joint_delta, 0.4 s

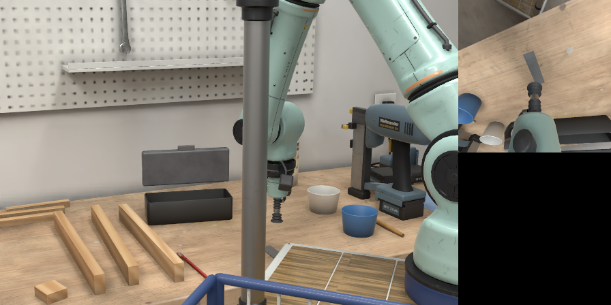R joints -62 33 4 128 -6 20 31, 503 292 74, 0 -1 -100, -63 78 0, 40. Camera -621 -22 499, 91 34 -24, 35 -94 1

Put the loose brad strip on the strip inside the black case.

R501563496499472435466500
